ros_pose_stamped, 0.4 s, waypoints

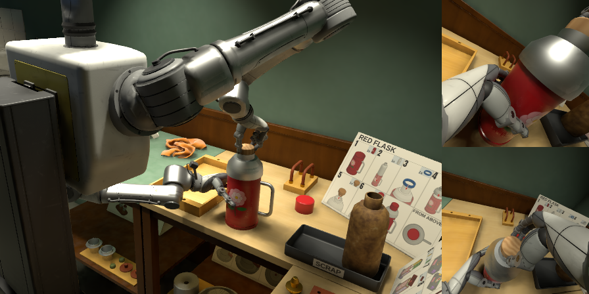R 548 -83 279, 7 23 -97, 96 -26 1, 44, tips 14 20 134, 27 81 135, 7 80 135, -11 46 60. L 549 -73 101, 19 -92 -34, -98 -20 0, 104, tips 9 11 132, 25 -111 134, 7 -111 136, -11 -110 132. Base. Camera -387 -760 752, 71 59 -38, 65 -76 3
right_pose: {position: {x: 0.5478, y: -0.0830, z: 0.2794}, orientation: {x: -0.788, y: -0.603, z: -0.100, w: 0.071}}
right_gripper: {position: 0.0444}
right_thumb: {thumb_x: 0.0136, thumb_y: 0.0202, thumb_z: 0.1339}
right_index: {index_x: 0.0268, index_y: 0.0813, index_z: 0.1354}
right_middle: {middle_x: 0.0070, middle_y: 0.0802, middle_z: 0.1347}
right_ring: {ring_x: -0.0110, ring_y: 0.0462, ring_z: 0.0599}
left_pose: {position: {x: 0.5490, y: -0.0729, z: 0.1011}, orientation: {x: 0.635, y: -0.517, z: 0.445, w: 0.362}}
left_gripper: {position: 0.1037}
left_thumb: {thumb_x: 0.0086, thumb_y: 0.0112, thumb_z: 0.1321}
left_index: {index_x: 0.0253, index_y: -0.1107, index_z: 0.1342}
left_middle: {middle_x: 0.0070, middle_y: -0.1108, middle_z: 0.1357}
left_ring: {ring_x: -0.0106, ring_y: -0.1095, ring_z: 0.1319}
base: {forward: 0.0000, left: 0.0000, turn_left: 0.000}

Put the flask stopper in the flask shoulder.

right_pose: {position: {x: 0.5479, y: -0.0825, z: 0.2736}, orientation: {x: -0.789, y: -0.603, z: -0.097, w: 0.072}}
right_gripper: {position: 0.0291}
right_thumb: {thumb_x: 0.0186, thumb_y: 0.0653, thumb_z: 0.1169}
right_index: {index_x: 0.0228, index_y: 0.0563, index_z: 0.1285}
right_middle: {middle_x: 0.0058, middle_y: 0.0576, middle_z: 0.1271}
right_ring: {ring_x: -0.0110, ring_y: 0.0454, ring_z: 0.0605}
left_pose: {position: {x: 0.5493, y: -0.0728, z: 0.1010}, orientation: {x: 0.635, y: -0.517, z: 0.444, w: 0.362}}
left_gripper: {position: 0.0908}
left_thumb: {thumb_x: 0.0076, thumb_y: -0.0297, thumb_z: 0.1331}
left_index: {index_x: 0.0232, index_y: -0.0732, index_z: 0.1362}
left_middle: {middle_x: 0.0058, middle_y: -0.0897, middle_z: 0.1357}
left_ring: {ring_x: -0.0104, ring_y: -0.1014, ring_z: 0.1332}
base: {forward: 0.0000, left: 0.0001, turn_left: 0.000}
